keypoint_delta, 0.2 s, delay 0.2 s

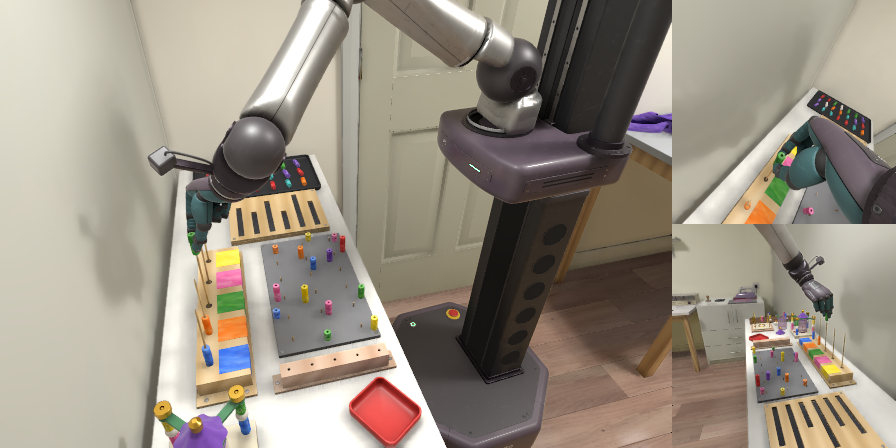R -233 429 551, -30 94 -16, -48 0 88, 2, tips 15 34 124, 16 56 126, 7 44 64, -10 42 58, -22 41 53. Base. Camera 611, -1 59 81, 100 1 0

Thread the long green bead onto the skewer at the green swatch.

R500518501497500503502500495t500508498i501492497m500500500r500500500l500500500 B500500500
